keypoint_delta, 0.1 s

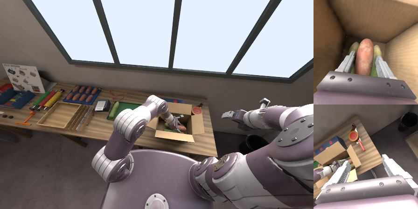R 403 484 263, 14 89 44, 88 9 -47, 94. L 189 832 381, 57 82 -9, -15 -1 -99, 62. Base. Head 8 53. Camera 906, 0 80 61, 100 0 0

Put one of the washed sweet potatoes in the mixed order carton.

R501500500 L500497499500501501500500501 B500500500
